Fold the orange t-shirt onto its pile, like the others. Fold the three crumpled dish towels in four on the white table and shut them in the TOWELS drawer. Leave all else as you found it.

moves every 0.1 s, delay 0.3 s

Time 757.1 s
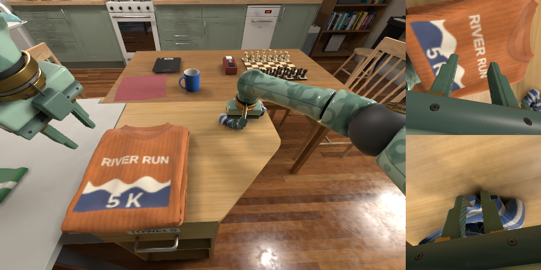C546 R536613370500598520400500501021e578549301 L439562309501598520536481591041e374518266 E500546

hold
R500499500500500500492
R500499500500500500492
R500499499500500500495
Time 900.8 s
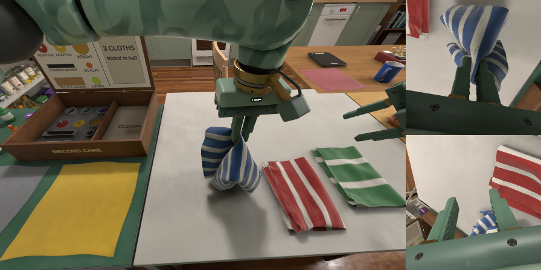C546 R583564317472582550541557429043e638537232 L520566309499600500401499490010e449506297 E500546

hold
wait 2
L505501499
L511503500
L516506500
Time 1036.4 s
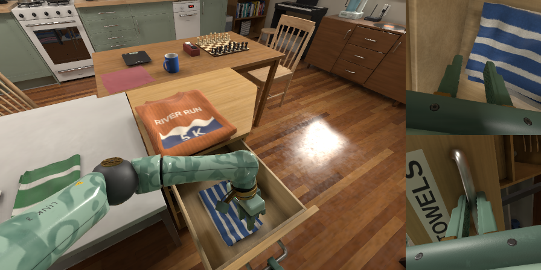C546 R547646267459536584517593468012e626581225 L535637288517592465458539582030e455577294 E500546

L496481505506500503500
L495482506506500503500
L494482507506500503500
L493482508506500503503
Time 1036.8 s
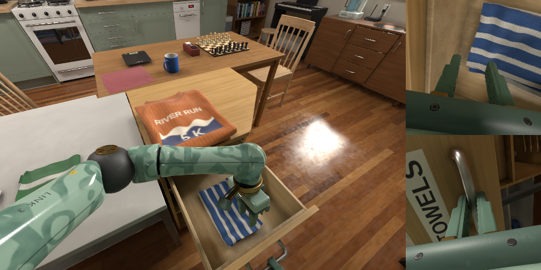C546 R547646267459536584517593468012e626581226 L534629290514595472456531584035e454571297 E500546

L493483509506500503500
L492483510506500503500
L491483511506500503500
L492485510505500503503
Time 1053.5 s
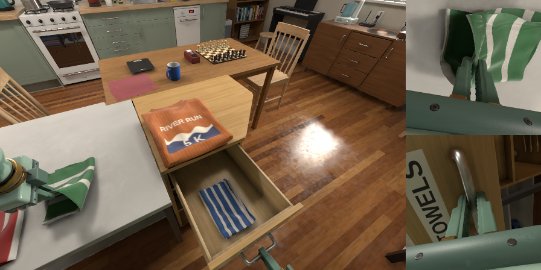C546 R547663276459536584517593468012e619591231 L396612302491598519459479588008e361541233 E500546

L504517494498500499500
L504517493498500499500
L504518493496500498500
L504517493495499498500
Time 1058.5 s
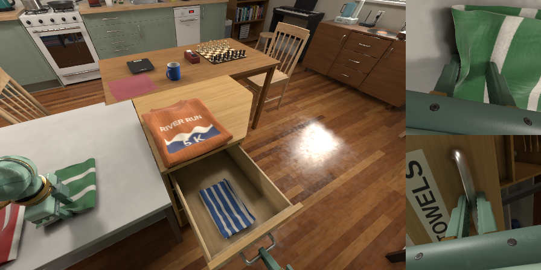C546 R547663276459536584517593468012e619591232 L399631299497600506458493590036e362545242 E500546

L498503504503499502500
L498502503503499501493
L498502504502500501500
L498502505502500501491
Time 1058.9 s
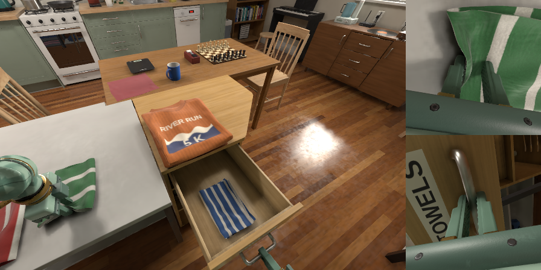C546 R547663276459536584517593468012e619591232 L398631300496600508458491590025e362545242 E500546

L498502503502500501491
L499503501501500501494
L499503500500500500495
L499504500
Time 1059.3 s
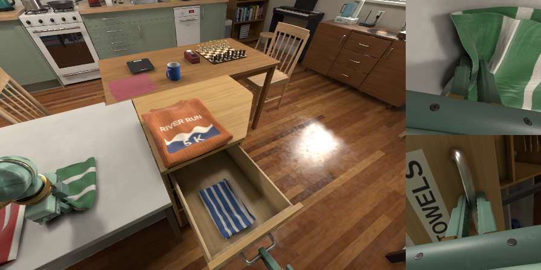C546 R547663276459536584517593468012e619591232 L398631301495599511458488590011e362545242 E500546

hold
hold
L499503499
hold
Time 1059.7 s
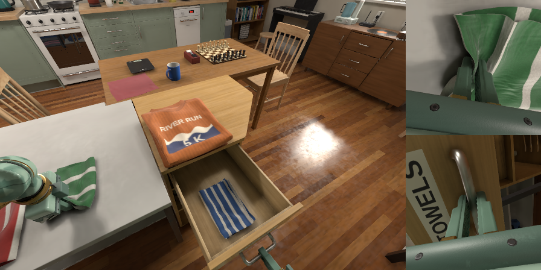C546 R547663276459536584517593468012e619591232 L398631301495599512458487590007e362545242 E500546

L499503500
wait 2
L499498500
L499496499
L499493499
L500490500
L500487501500500501500
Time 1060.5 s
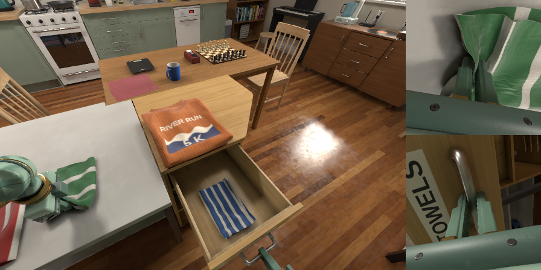C546 R547663276459536584517593468012e619591232 L398630302495599512458487590005e362544241 E500546

L500486501
L499486502501499500500
L499486502
L498486503501500500500
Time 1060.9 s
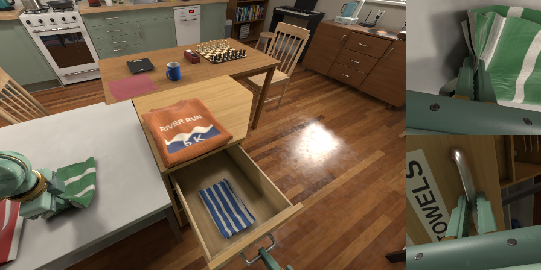C546 R547663276459536584517593468012e619591231 L397626301494599512458487590004e362544240 E500546

L498487504
L499490503
L499493502500500501500
hold
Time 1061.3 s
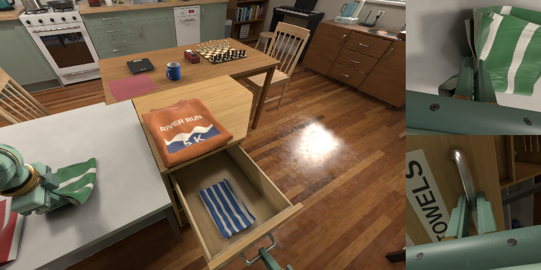C546 R547663276459536584517593468012e619591231 L397620302494599513457485589004e361542238 E500546

hold
hold
hold
L499492503
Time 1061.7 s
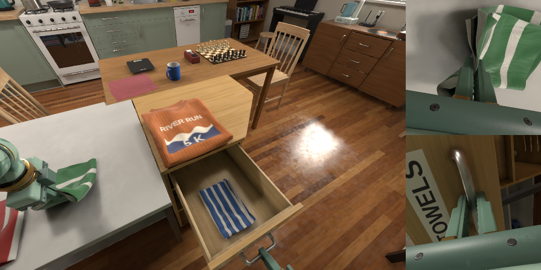C546 R547663276459536584517593468012e619591231 L396617303493599514458485589004e361542238 E500546

L498483506500500499500
L496474510
L495468512499500499500
L496465514
L496465515499500499500
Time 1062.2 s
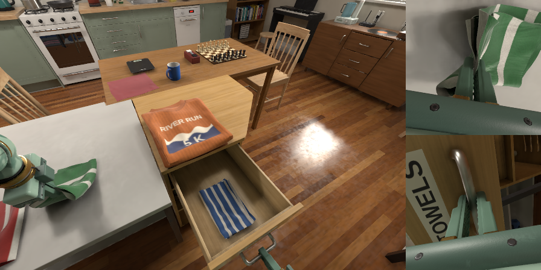C546 R547663276459536584517593468012e619591231 L396614305494599514458485589004e361542238 E500546

L496465517499500499500
L495463518498500499500
L496464518
L498466516499500500500
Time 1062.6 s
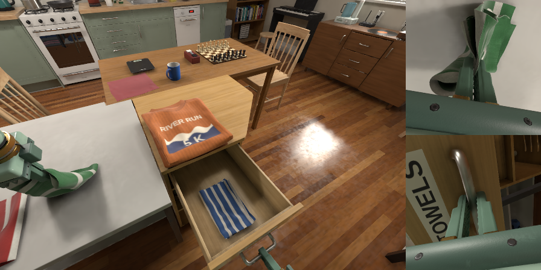C546 R547663276459536584517593468012e619591231 L394600310495599513458486590004e361540240 E500546

L504471511499500500500
L511475507
L521478504e505490517
L530480502e506488518
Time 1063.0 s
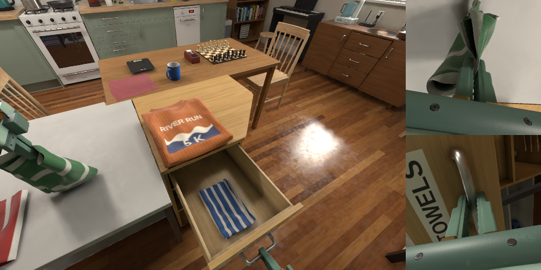C546 R547663276459536584517593468012e619591231 L393585318496599510458489590004e363538247 E500546

L538483501
L541487501
L540492501
L538497500
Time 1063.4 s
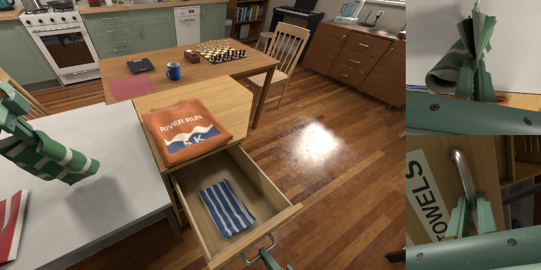C546 R547663276459536584517593468012e619591231 L401575320496599510458489590004e365534254 E500546

L537499498
L537500497501500500500
L538500495
L538500495501500500500
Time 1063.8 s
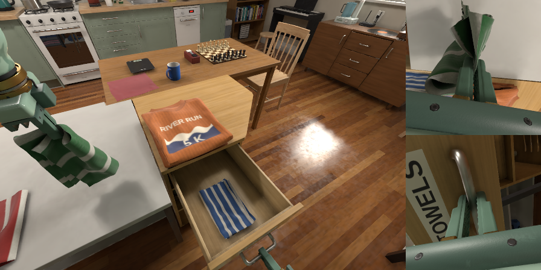C546 R547663276459536584517593468012e619591231 L418571320495599510458489590004e370531264 E500546

L538499495
L538499495501500500500
L538499496
L537500497
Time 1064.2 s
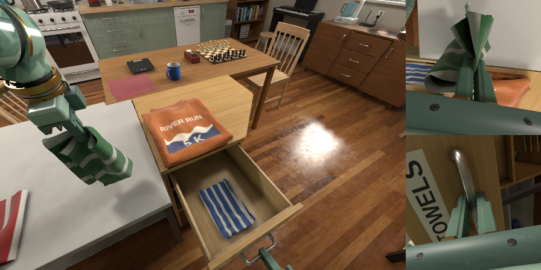C546 R547663276459536584517593468012e619591231 L433571318494599511458488590004e376527273 E500546

L538500499501500499500
L538500501
L537500502501500500500
L537501503
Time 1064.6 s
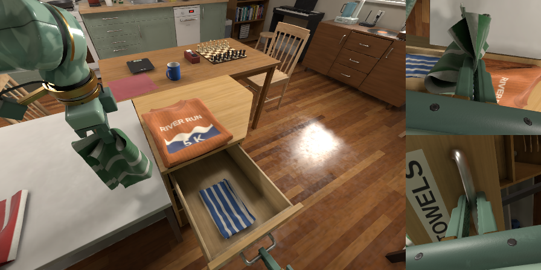C546 R547663276459536584517593468012e619591231 L449571316494599512458487590004e385523283 E500546

L539502504501500500500
L539504504
L539505505502500500500
L538506506
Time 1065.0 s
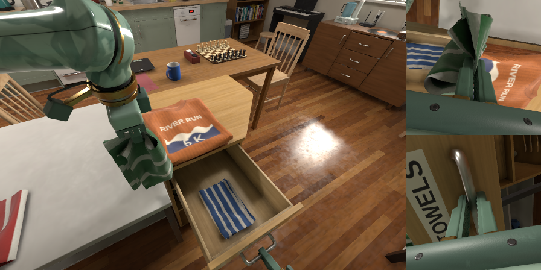C546 R547663276459536584517593468012e619591231 L465572316494599513457486589004e398519292 E500546

L537507507501499500500
L536509508501499500500
L534510510
L532510511e531512509
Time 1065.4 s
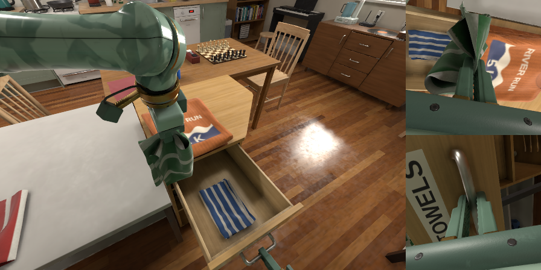C546 R547663276459536584517593468012e619591231 L482574318493599514457484589004e413518300 E500546

L529512513502500500500
L527515515
L526521518502500500500
L524525519502500500500
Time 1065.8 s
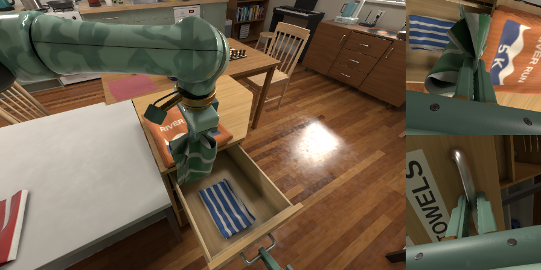C546 R547663276459536584517593468012e619591231 L497578321492599514456484589004e428520304 E500546

L520528519502499500500
L516530517502499500500
L510532515
L505533513
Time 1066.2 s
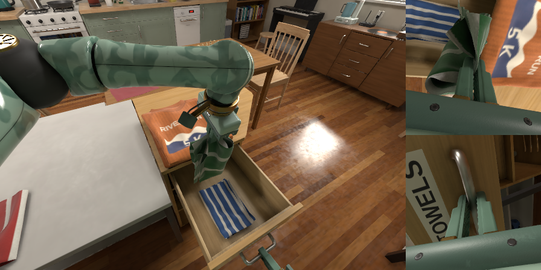C546 R547664276459536584517593468012e619591231 L508587328492598517456481588004e441527306 E500546

L500534512501501500500
L498534512
L497529510501500500500
L497521506
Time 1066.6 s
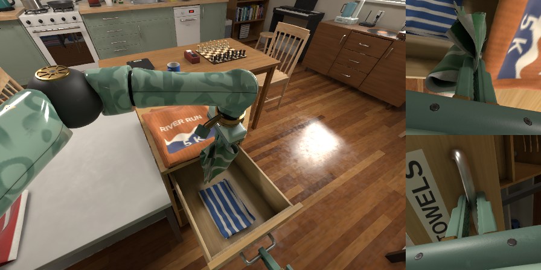C546 R547664276459536584517593468012e619591231 L514600334491598518455480587004e448537307 E500546

L498510503
L499503501
hold
hold
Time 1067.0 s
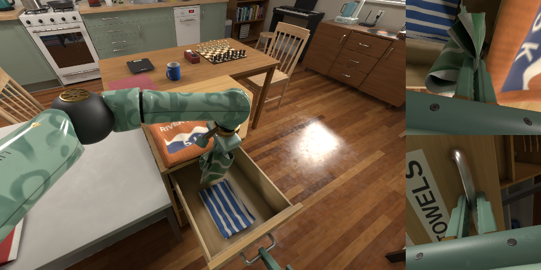C546 R547664276459536584517593468012e619591231 L513612338491598519456480587004e449546306 E500546

hold
hold
hold
hold
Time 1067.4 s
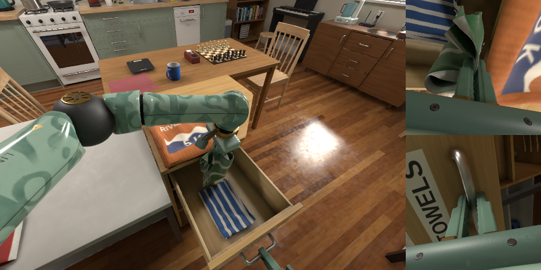C546 R547664276459536584517593468012e619591231 L513613338491598519456479587004e449547306 E500546

hold
hold
hold
hold
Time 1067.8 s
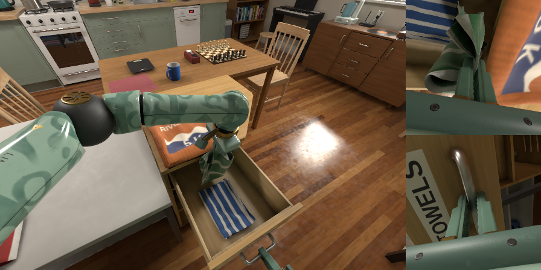C546 R547664276459536584517593468012e619591231 L513613338492598519456479587004e449547306 E500546

hold
hold
hold
hold
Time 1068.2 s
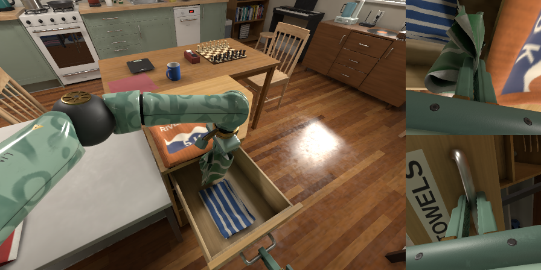C546 R547664276459536584517593468012e619591231 L513613338492598519456479587004e449547306 E500546

hold
hold
hold
hold
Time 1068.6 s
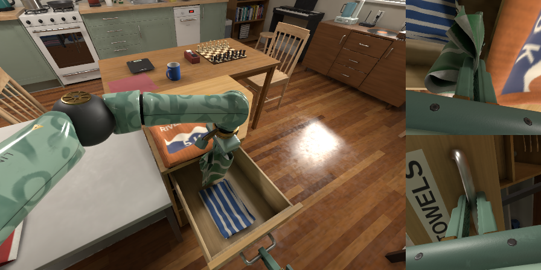C546 R547664276459536584517593468012e619591231 L513613338492598519456479587004e449547306 E500546

hold
hold
hold
hold
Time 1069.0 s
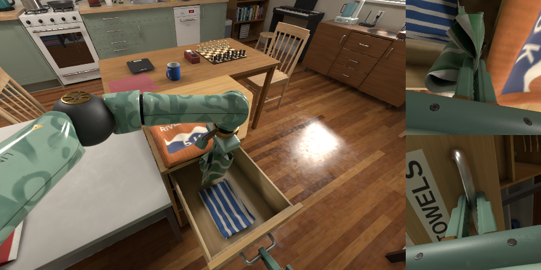C546 R547664276459536584517593468012e619591231 L513613338492598519456479587004e449547306 E500546

L500505499501500501500
L501510498502500501500
L503515495503500501500
L504517493504500502500
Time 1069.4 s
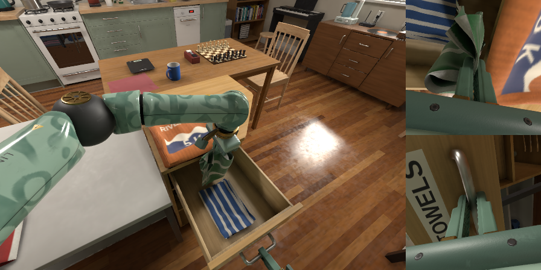C546 R547664276459536584517593468012e619591231 L513613338492598519456479587004e449547306 E500546

L506518489505500503500
L507516487506500503500
L508515485505500502500
L507516485504500502500
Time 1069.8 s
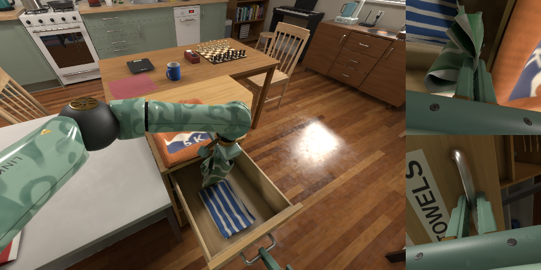C546 R547664276459536584517593468012e619591231 L514619336489597523456475586004e451550306 E500546

L507516486504501502500
L507515486503501502500
L508515485502500501500
L507516486
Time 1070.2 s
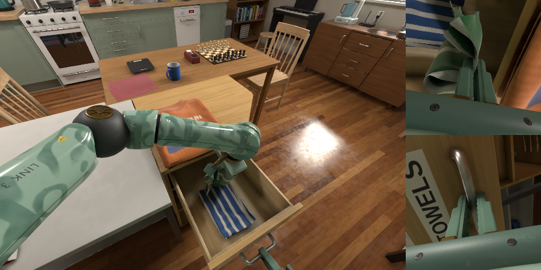C546 R547664276459536584517593468012e619591231 L517626330486595529457467584004e456553304 E500546

L507516487
L507517487498500499500
L507517486496500498500
L506517486496500498500
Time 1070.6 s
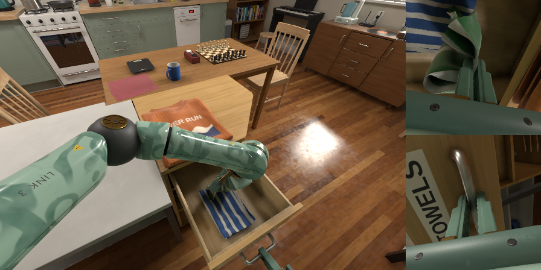C546 R547664276459536584517593468012e619591231 L520632324484593533458464583004e460557302 E500546

L506516488496500498500
L506517488494500497500
L506518487493500496500
L506518487491500495500
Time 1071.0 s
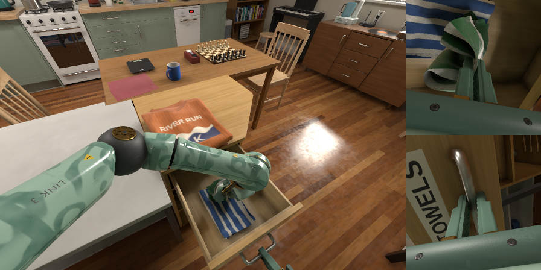C546 R547664276459536584517593468012e619591231 L523639319486595529457468584004e462562300 E500546

L506518488491500495500
L506518488491500495500
L505518489490501495500
L505518489490501495500
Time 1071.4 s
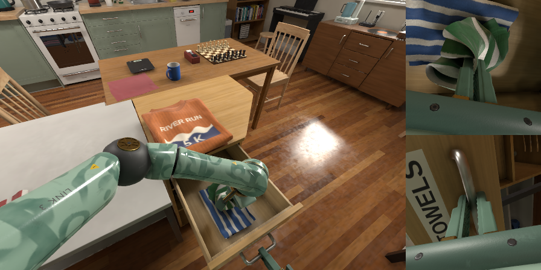C546 R547664276459536584517593468012e619591231 L526647313491598519456479587004e463567298 E500546

L505518490490500495500
L504517491490500495500
L503513493492500496500
L502509495494500497500
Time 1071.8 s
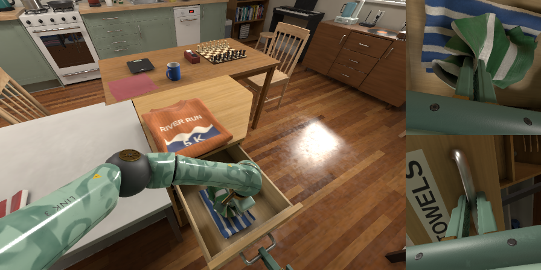C546 R547664276459536584517593468012e619591231 L528654308498600505455495589004e462574295 E500546

L501505497
hold
hold
hold
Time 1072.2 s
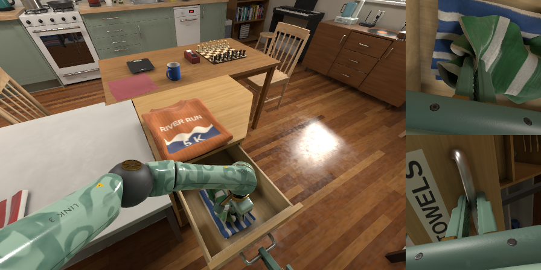C546 R547664276459536584517593468012e619591231 L530660305503600493455508589004e462578293 E500546

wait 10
L499494501
L498487504
L497481507
L496478508
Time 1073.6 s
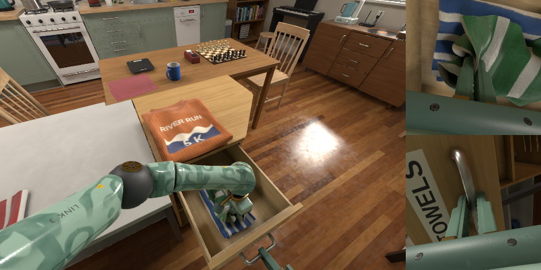C546 R547664276459536584517593468012e619591231 L530661305504600492455509589004e462579293 E500546

L496476509
R499499502 L495476509499499500500
L495476510498499499500
L494476510498500499500
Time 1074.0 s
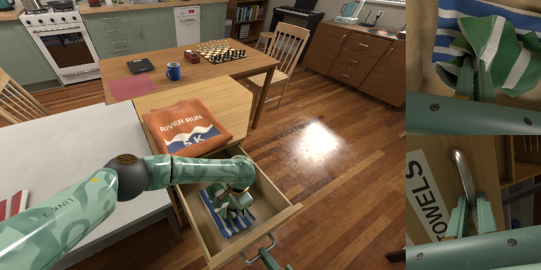C546 R547664276459536584517593468012e619591231 L529654308504600492455508589004e460575296 E500546

L493476511498500499500
L494477511498500499500
L493477511
L493477512498500499500
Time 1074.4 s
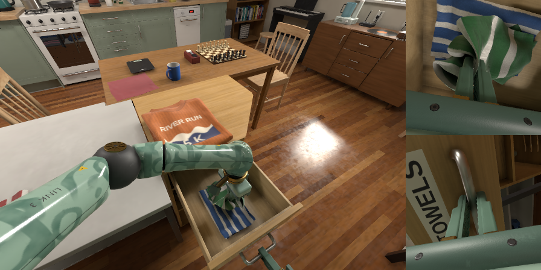C546 R547664276459536584517593468012e619591231 L527644312505599491455510589004e456570299 E500546

L494477511497500499500
L494477511497500499500
L494476511497500499500
L494477511497500499500
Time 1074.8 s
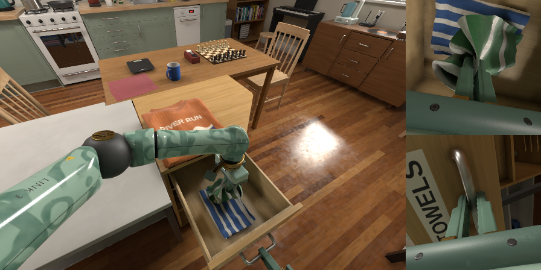C546 R547664276459536584517593468012e619591231 L524634317506599488455513588004e452565302 E500546

L494476511497500499500
L494477511497500498500
L493476511497500498500
L494476510497500499500
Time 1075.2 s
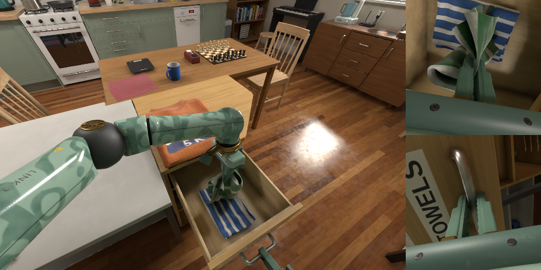C546 R547664276459536584517593468012e619591231 L521624322507598484455517588004e450560304 E500546

L495476510497500499500
L495477510497500499500
L495482509498500499500
L496487506498500499500
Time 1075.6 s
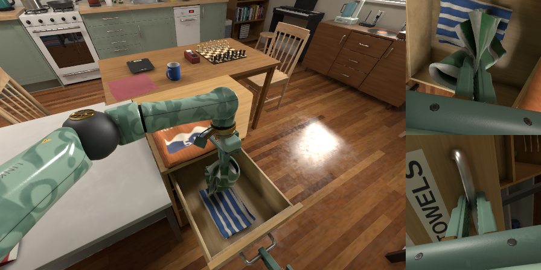C546 R547664276459536584517593468012e619591231 L519614327510598480456522587004e449554305 E500546

hold
L499498501
hold
hold
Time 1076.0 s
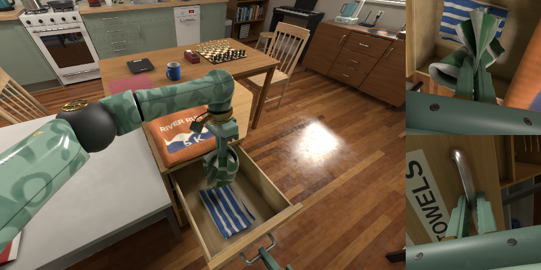C546 R547664276459536584517593468012e619591231 L517607330511597477456526586004e449550306 E500546

hold
hold
hold
hold
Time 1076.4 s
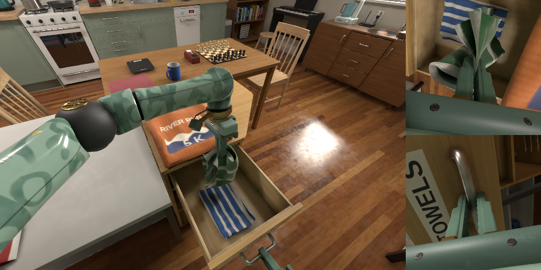C546 R547664276459536584517593468012e619591231 L517606331511596476456526586004e449550306 E500546

hold
hold
hold
hold
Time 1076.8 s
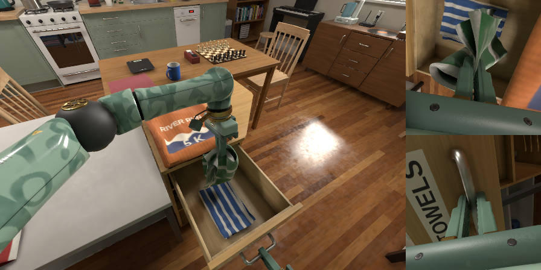C546 R547664276459536584517593468012e619591231 L517606331511597476456526586004e449550306 E500546

hold
hold
hold
hold
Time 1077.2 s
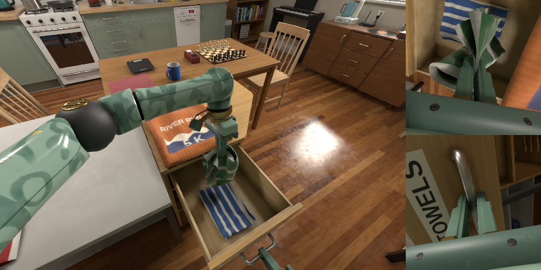C546 R547664276459536584517593468012e619591231 L517606331511597476456526586004e449550306 E500546

hold
hold
hold
hold
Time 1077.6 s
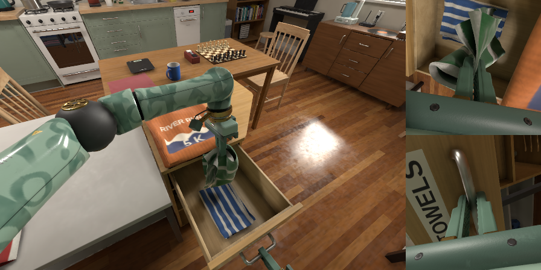C546 R547664276459536584517593468012e619591231 L517606331511597476456526586004e449550306 E500546

hold
hold
hold
hold
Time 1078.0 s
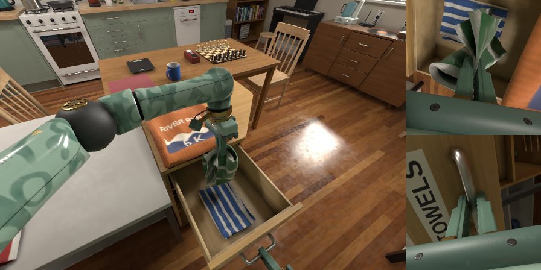C546 R547664276459536584517593468012e619591231 L517606331511597476456526586004e449550306 E500546

hold
hold
hold
hold
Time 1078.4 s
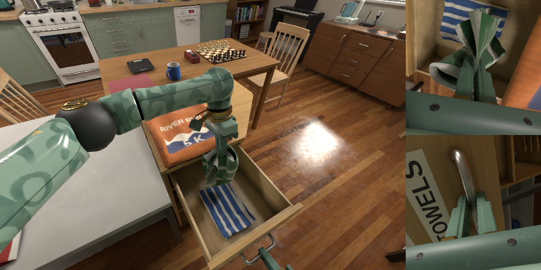C546 R547664276459536584517593468012e619591231 L517606331511597476456526586004e449550306 E500546

hold
L500499499501504500500
L501499498502508499500
L501500497503513498500
